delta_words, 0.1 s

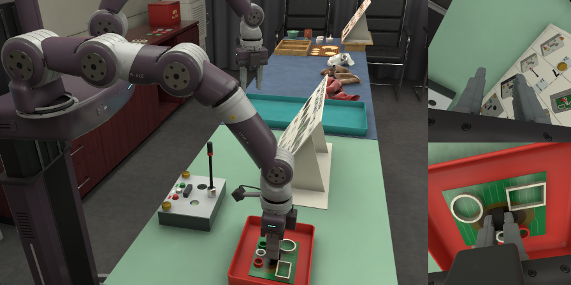R 118 622 680, 0 100 0, -28 0 -96, 15. L 109 399 1211, 0 100 0, 99 0 17, 39. Base. Camera 1451, -1 45 89, 100 3 0

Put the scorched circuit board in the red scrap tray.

R left 1 down 2 tipaway 0 open 15 L right 0 B500500500
